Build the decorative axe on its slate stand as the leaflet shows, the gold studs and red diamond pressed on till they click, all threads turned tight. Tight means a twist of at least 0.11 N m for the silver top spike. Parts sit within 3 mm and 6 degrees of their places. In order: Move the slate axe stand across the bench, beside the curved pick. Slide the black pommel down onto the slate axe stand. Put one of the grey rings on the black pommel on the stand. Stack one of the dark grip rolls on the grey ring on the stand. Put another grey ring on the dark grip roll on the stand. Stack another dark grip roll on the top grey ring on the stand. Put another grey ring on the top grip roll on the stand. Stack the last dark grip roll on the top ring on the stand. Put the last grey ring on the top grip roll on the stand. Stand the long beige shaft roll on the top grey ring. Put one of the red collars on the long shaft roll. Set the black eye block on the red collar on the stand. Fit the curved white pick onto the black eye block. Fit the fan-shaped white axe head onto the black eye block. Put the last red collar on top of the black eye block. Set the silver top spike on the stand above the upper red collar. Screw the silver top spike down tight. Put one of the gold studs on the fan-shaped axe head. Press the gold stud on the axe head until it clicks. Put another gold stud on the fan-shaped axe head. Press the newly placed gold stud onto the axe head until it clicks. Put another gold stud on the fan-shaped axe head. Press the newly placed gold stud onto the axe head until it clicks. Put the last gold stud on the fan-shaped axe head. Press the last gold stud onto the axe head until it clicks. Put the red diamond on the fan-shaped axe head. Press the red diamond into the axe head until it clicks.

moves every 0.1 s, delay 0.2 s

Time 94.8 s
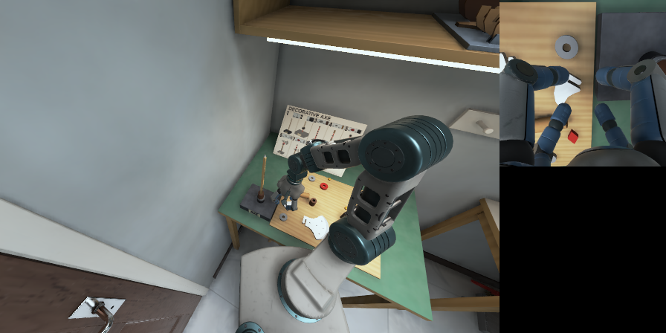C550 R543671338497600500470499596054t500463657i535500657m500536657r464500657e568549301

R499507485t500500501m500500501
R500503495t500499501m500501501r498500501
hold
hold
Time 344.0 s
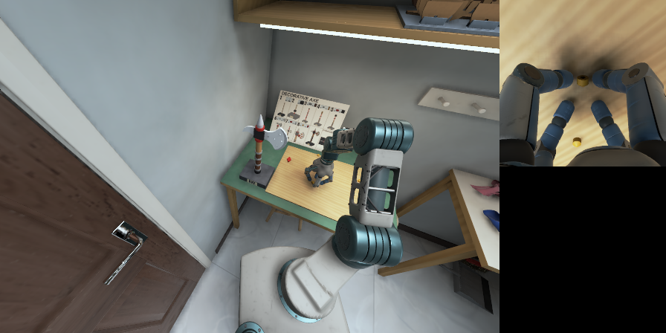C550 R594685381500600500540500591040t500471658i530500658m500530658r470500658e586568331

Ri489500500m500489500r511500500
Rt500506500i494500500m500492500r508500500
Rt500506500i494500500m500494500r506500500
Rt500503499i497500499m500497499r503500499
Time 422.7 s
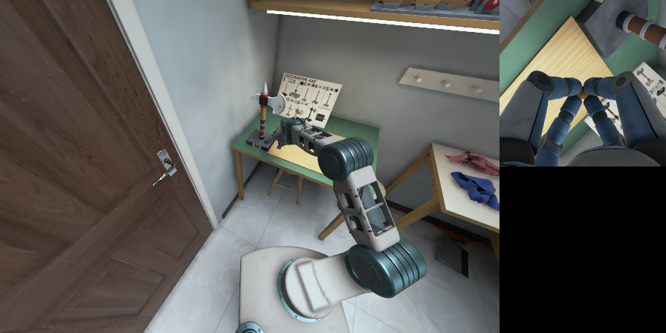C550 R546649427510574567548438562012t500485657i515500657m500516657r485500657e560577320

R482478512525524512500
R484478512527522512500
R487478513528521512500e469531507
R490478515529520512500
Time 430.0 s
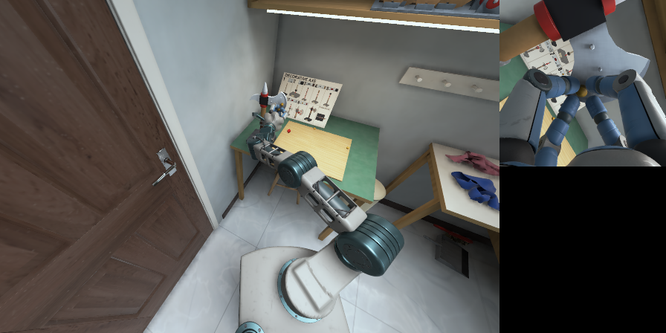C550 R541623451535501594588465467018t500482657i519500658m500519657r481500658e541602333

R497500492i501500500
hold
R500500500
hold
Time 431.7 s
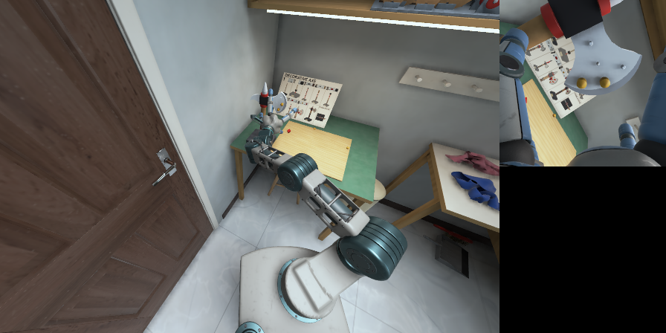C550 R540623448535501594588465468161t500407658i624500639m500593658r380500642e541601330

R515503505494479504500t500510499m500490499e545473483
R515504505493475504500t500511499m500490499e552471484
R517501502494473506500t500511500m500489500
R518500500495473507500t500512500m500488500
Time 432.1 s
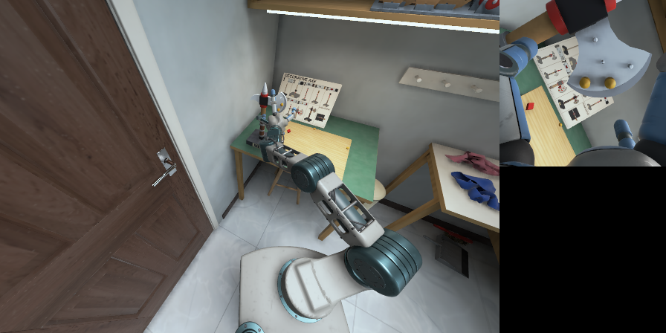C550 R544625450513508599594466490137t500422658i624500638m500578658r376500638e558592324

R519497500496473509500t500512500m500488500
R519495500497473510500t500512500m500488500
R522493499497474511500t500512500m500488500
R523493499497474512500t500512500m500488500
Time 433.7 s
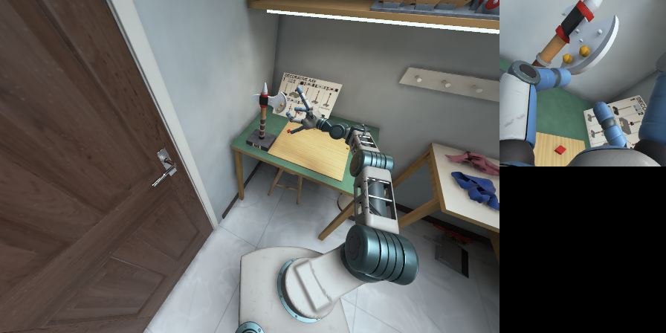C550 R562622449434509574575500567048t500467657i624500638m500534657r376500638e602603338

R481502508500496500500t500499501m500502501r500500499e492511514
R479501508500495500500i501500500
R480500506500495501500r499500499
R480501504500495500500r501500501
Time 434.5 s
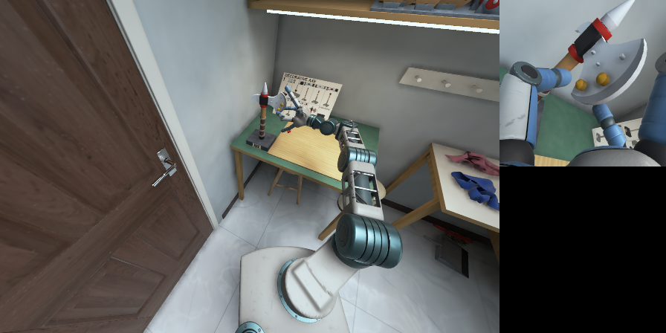C550 R547623453425509566566500575046t500468658i624500638m500532658r377500639e595607347

hold
hold
Rt500507500m500494500
Rt500513500m500488500
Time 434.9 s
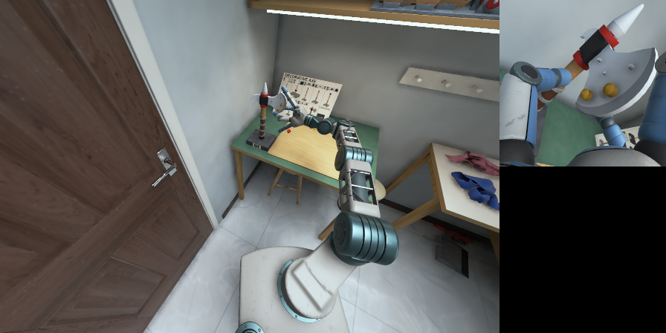C550 R544623453424509564565500576046t500468658i624500638m500532658r376500638e594608348

Rt500513500m500488500
Rt500513500m500487500
Rt500506500m500492500
Rt500502499m500498499
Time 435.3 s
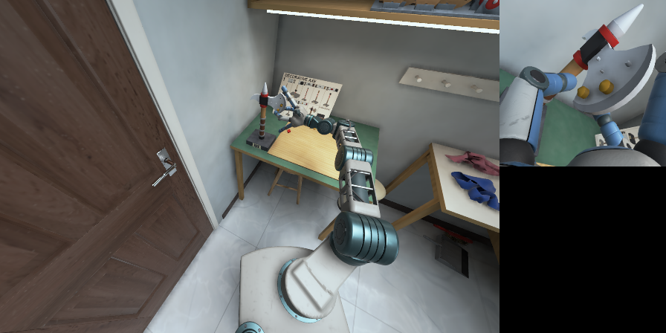C550 R544623453424509564565500576023t500480658i624500638m500522658r376500638e594608348

Rt500507495i499500501m500489493r502500501
Rt500514491i495500504m500479487r505500504
Rt500520488i493500506m500470481r507500506
Rt500524485i493500506m500464475r507500505
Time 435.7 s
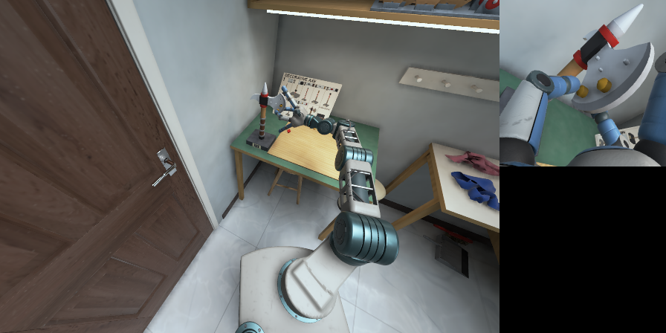C550 R544623453424509564565500576019t500483657i624500639m500520658r377500639e594608348

Ri493500505m500463474r507500505
Ri493500505r507500505
Ri493500505r507500505
Ri493500505r507500505
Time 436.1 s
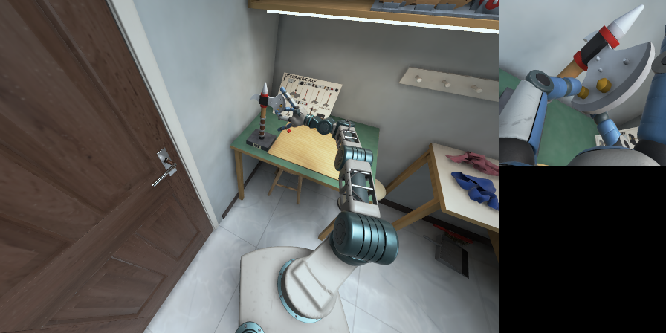C550 R544623453424509564564500576015t500484656i615500646m500518657r385500645e594608348

Ri493500505r507500505
Ri493500504r507500504
Rr508500504
Rr507500504
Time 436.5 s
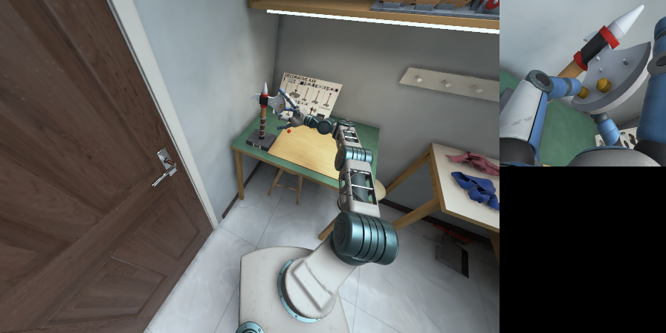C550 R544623453424509564564500576015t500484656i607500651m500518657r393500651e594608348

Ri496500502r506500503
Ri495500502
hold
Ri495500502
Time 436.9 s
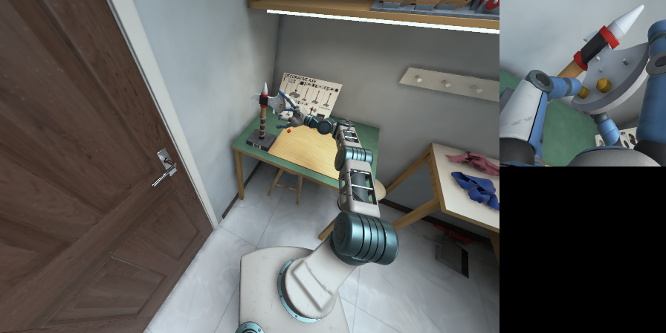C550 R544623453424509564564500576015t500484656i603500653m500518657r401500655e594608348

R501500500i495500503
hold
hold
Ri495500502m500464474
Ri496500502
hold
Ri495500502
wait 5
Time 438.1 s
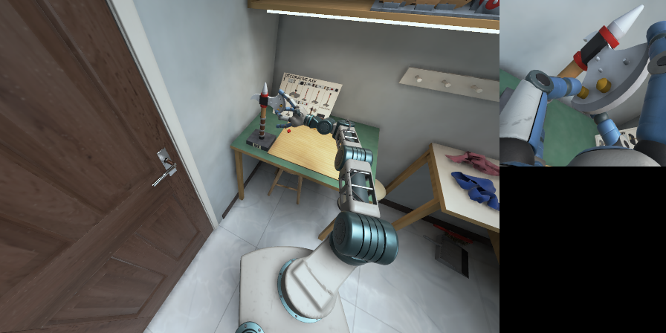C550 R544623453424509564564500576015t500484656i602500653m500518656r402500656e594608348

hold
hold
hold
hold
hold
hold
hold
hold
Rm500464473
hold
hold
hold
hold
hold
hold
hold
hold
hold
hold
hold
hold
hold
Rt500522487
hold
hold
hold
hold
hold
hold
hold
hold
Rm500463473
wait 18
Rm500463472
hold
Rt500514493i497500502m500476486
Rt500502499i499500500m500496498
Rt500498500i499500500m500502500
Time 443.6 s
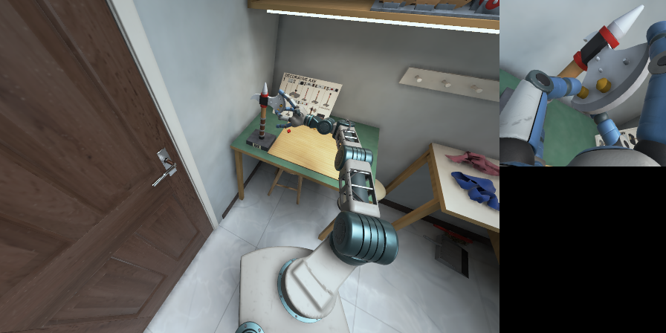C550 R544623453424509564564500576015t500484656i602500653m500518657r402500656e594608348

Rt500496500i499500500m500504500
Rt500492500i503500499m500507500r495500498
Rt500487500i509500495m500512500r486500492
Rt500490500i517500489m500508500r485500491
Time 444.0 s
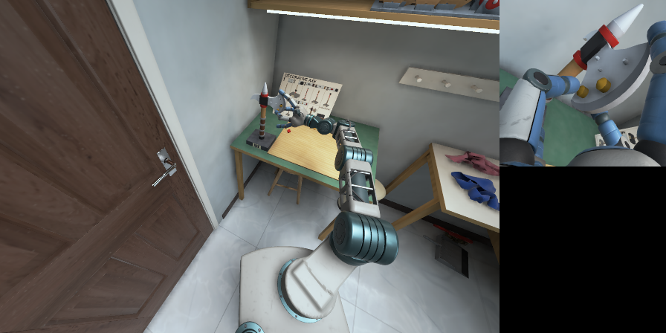C550 R545623453424509564565500576024t500479657i603500653m500522657r401500655e594608348

Ri516500489r483500489
R498500500i513500491m500501500r487500491
Rt500500501i507500494r489500492
R500499500r494500494
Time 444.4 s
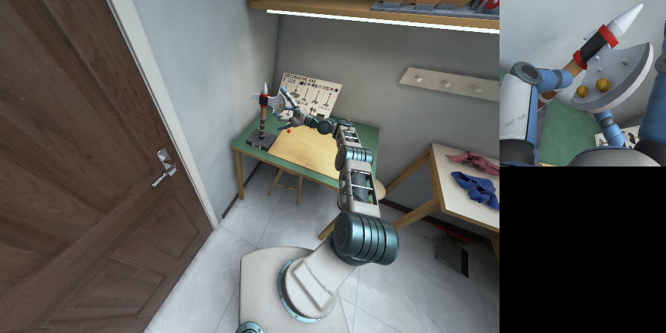C550 R544623453424509564565500576042t500470657i620500642m500530657r383500644e594608348

R504499498i502500498
R509499495r498500498
R517499490
R524500486500501501500r499500499
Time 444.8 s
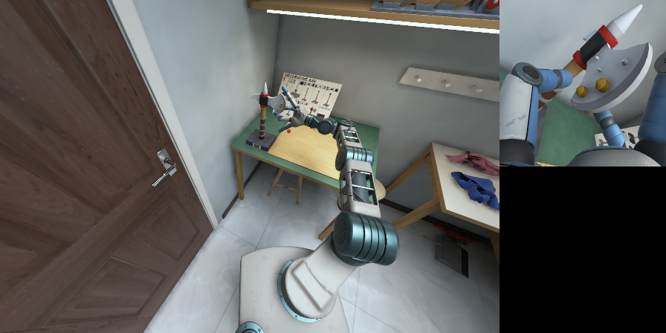C550 R546623452424509564565500576042t500470658i624500639m500530657r377500639e595607347

R529502484498503501500e518499482
R531505484494506503500t500506500m500496501e516493474
R532511484489512505500
R532517483484518507500t500506500m500496500
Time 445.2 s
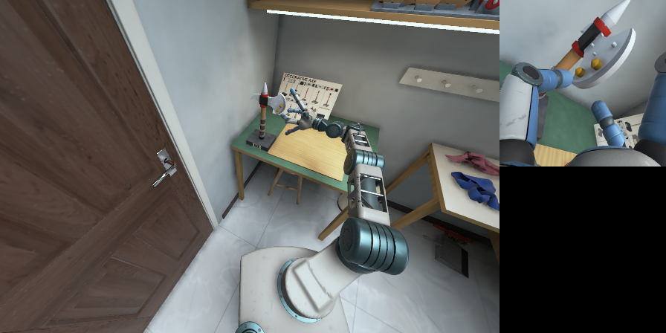C550 R557624446427510568568504573040t500471658i624500638m500530657r376500638e602606340

R534519480481522509500t500504500m500494500
R536520476480524510500t500505498m500493497
R539520473480525511500t500502500m500497500
R540518470482526511500t500505498i499500500m500493497r501500500e491467459
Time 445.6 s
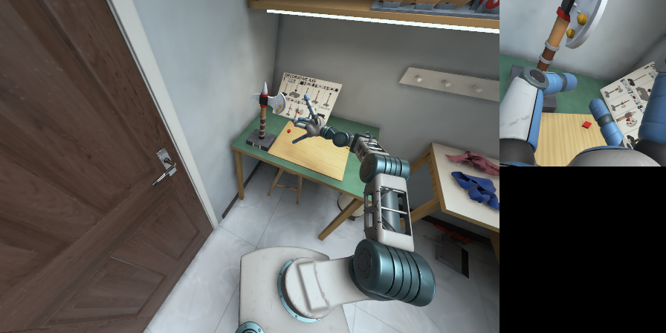C550 R572632439448520583584530546027t500478657i624500638m500523657r376500638e603593323

R541516468484527511500t500499501i500500499m500500501r500500499
R541514467486527511500
R541513467488527510500i501500499r499500499
R538511469491525508500i499500501r501500501
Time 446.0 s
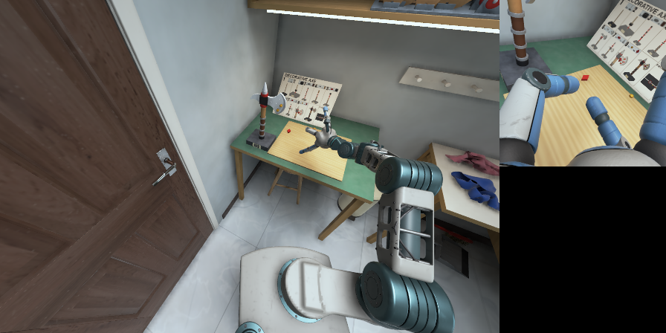C550 R590639426477534591586551503023t500479657i623500638m500521657r377500638e599579307

R529507475494520506500i501500500r499500500
R520505484496513504500i500500501r500500501
R510502494498506502500i501500500
R503501499499502500500
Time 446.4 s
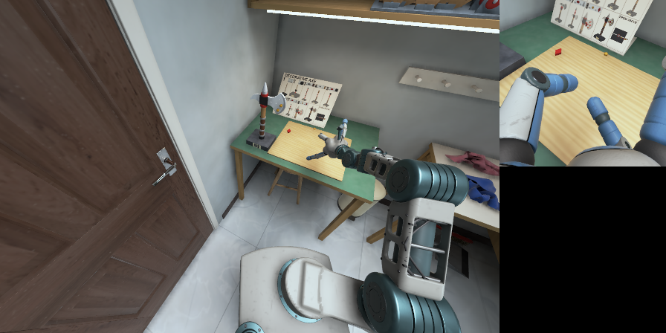C550 R603643415499541591577559475025t500478658i624500638m500521657r376500638e595572299

hold
hold
hold
hold
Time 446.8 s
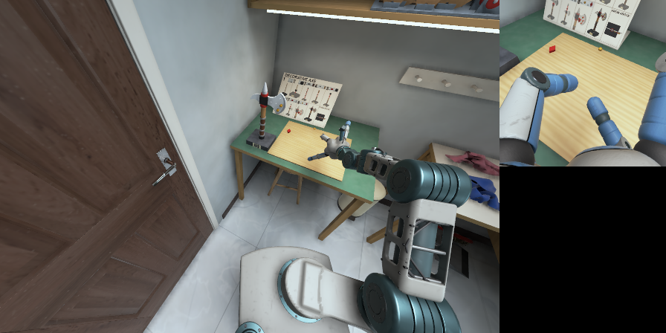C550 R604643414500542591576558473025t500478658i624500638m500521657r376500638e595572299

hold
R500499501
hold
R500500501
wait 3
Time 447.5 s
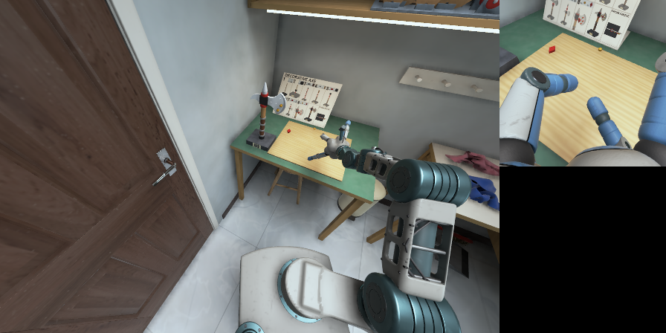C550 R604643414500542591577558473025t500478658i624500638m500521657r376500638e595572299

B504500500
B514500499
B527500497
B538500495
B548500494
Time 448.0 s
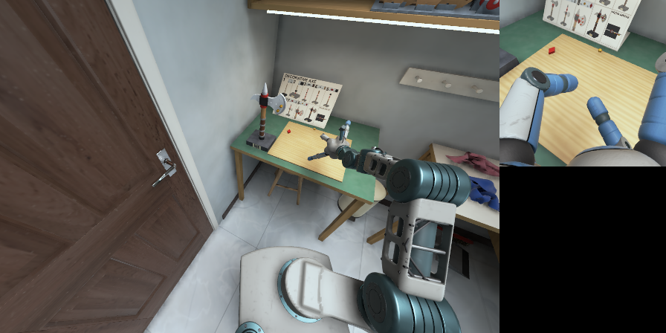C550 R604643415500542591577558473025t500478658i624500638m500521657r376500638e595572302

B555500493
B560499492
B563499491
B564499493
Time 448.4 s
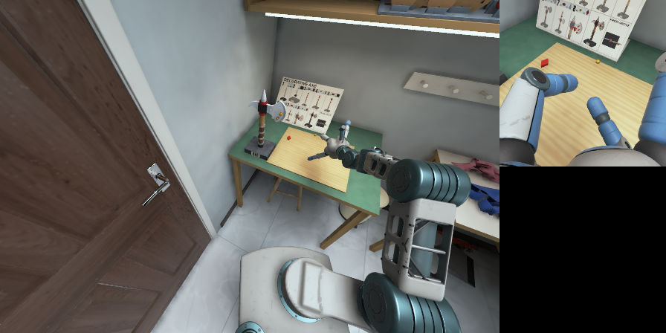C550 R604643414500542591577558473025t500478658i624500638m500521657r376500638e595572302

B561500495
B556500494
B550500494
B542500494
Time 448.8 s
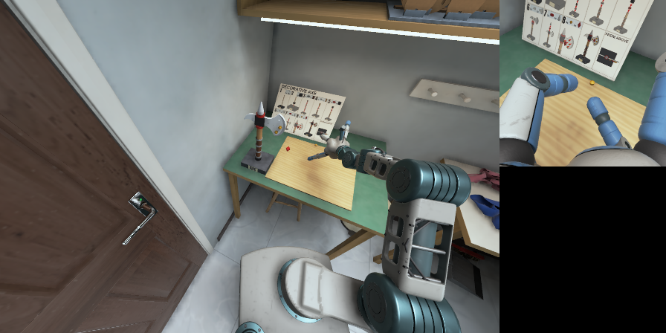C550 R604643414500542591577558473025t500478658i624500638m500521657r376500638e595572302

B531500496
B518500498
B507500499
hold
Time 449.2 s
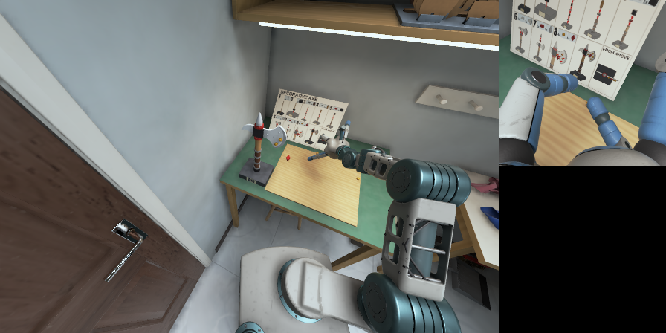C550 R604644414500542591577558473025t500478658i624500638m500521657r376500638e595572299

hold
R500500500
hold
hold
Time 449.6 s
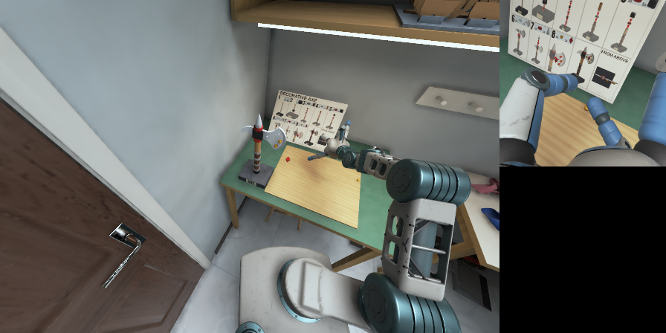C550 R604643414500542591577558473025t500478658i624500638m500521657r376500638e595572299

R511506493493500500500
R524514486484500500500
R537520480477500500500
R544525476472500500500
R548527474469500500500
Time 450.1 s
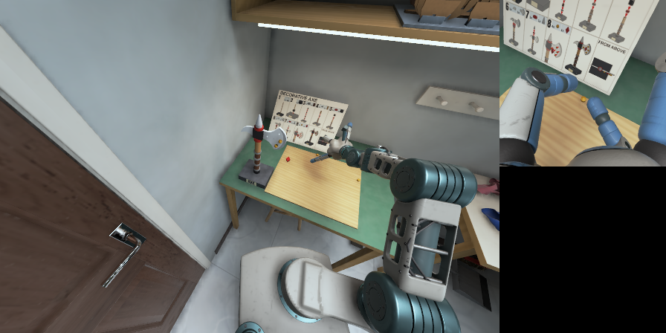C550 R611647410501555584576554464025t500478658i624500638m500521657r376500638e599570299

R549528473468501501500
R548529474467501501500e522517526
R548529474467500500500e522525533
R548529475469500499500
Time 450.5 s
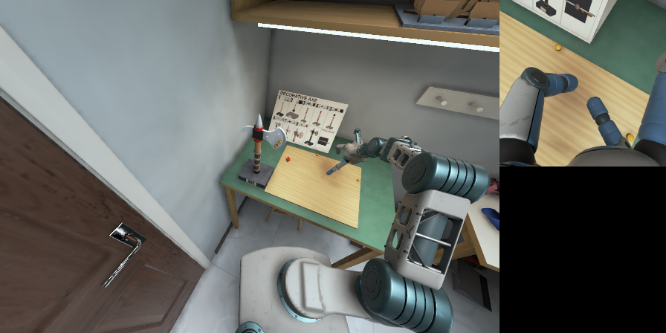C550 R631660398500585553576534445025t500478658i624500638m500522657r376500639e609574306

R545528477471501499500
R536523481476501499500
R525517487482501499500
R513509493490501499500
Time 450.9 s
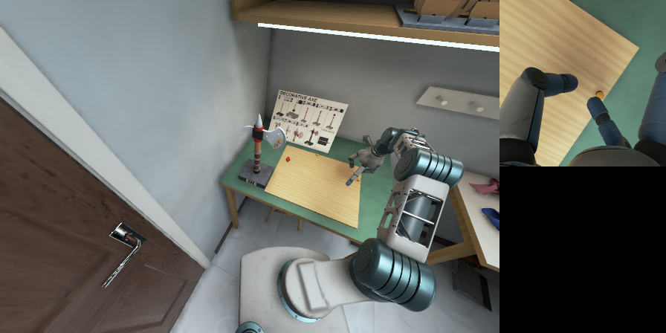C550 R650671387500599512576508435025t500478658i624500638m500522657r376500639e616586321

hold
hold
hold
hold
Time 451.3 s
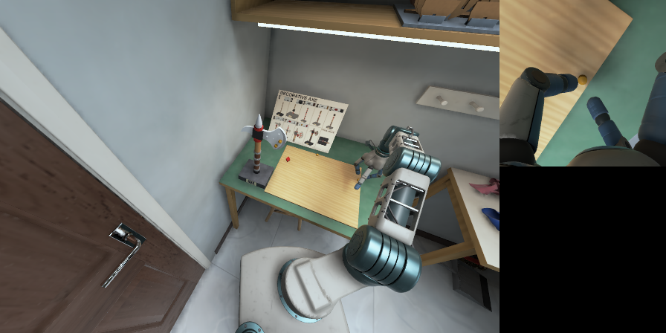C550 R655675384500600500575500434025t500478658i624500638m500522657r376500639e617590325

hold
R500508499
R500516498
R500522498
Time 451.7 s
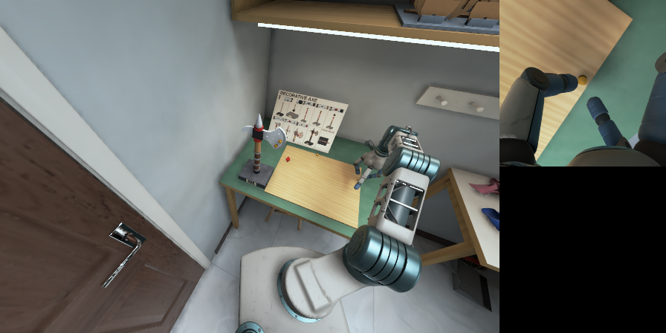C550 R655675384500600500575500434025t500478658i624500638m500522657r376500639e617590325

R500521499500499500500
R499516500
R500510500
R500505500
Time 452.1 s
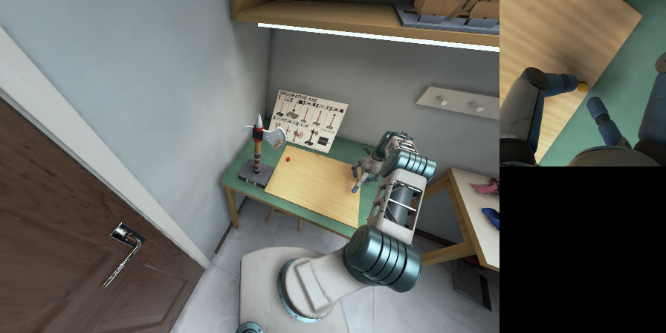C550 R654683383500600500576500435025t500478658i624500638m500522657r376500639e617594326

hold
hold
R501502499t500498501e501505499
Rt500503501m500496500
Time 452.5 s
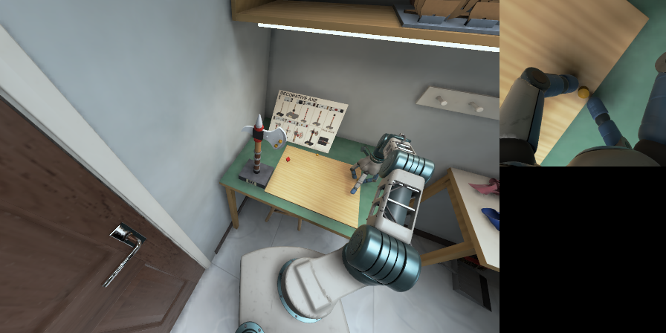C550 R654684384500600500576500435023t500479657i624500638m500522657r376500639e618594327

R501501499
Rt500505500m500495500
Rt500506500m500495500
Rt500503500m500498500
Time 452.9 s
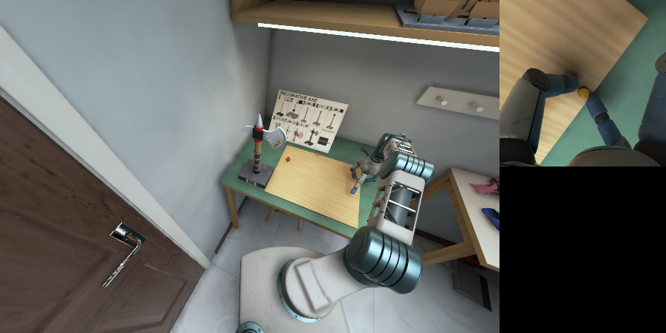C550 R654684383500600500576500435019t500481658i624500638m500519657r376500639e618595326

Rt500503498i498500501m500495498r501500501
Rt500503498i496500504r503500503
Ri494500505m500495498r505500504
Ri493500505r505500504
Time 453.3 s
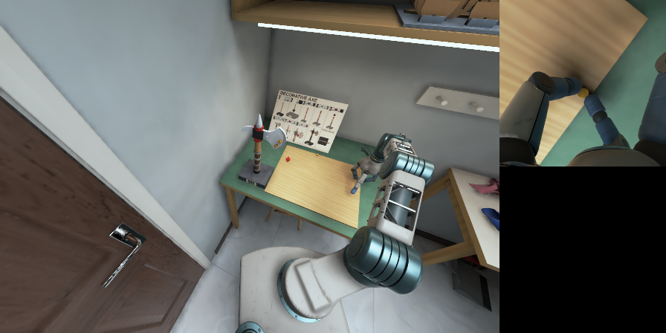C550 R655684383500600500576500435012t500485657i623500639m500515657r377500639e618595326

Ri494500505r504500503
Ri494500505r506500505
Rr506500505
hold
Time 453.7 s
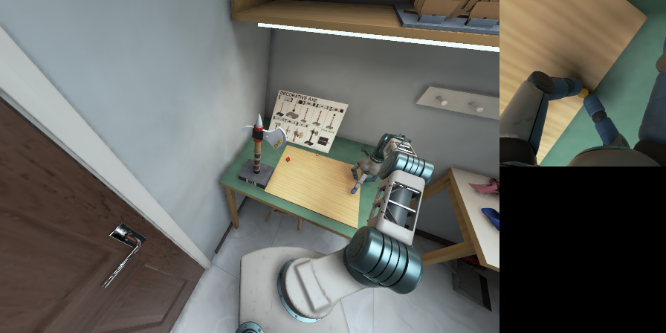C550 R655684383500600500576500435011t500485657i616500645m500515657r382500643e618595326

Ri501500499r500500499
R500500500r497500497
R500498500r497500498
R500497500t500503499i499500501r503500502
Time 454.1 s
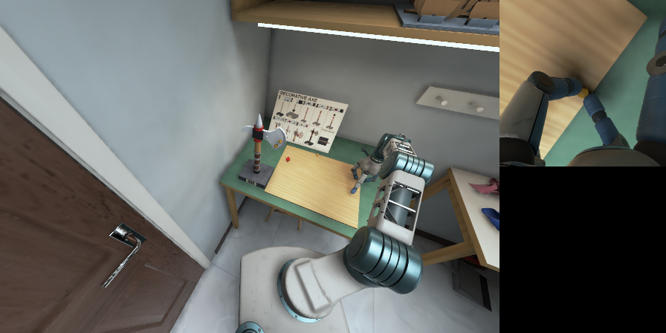C550 R655684383500600500576500435011t500485657i614500647m500515657r387500647e618595326

R500495500
R500495500r502500501
R500495500i502500499r501500501
Ri503500497
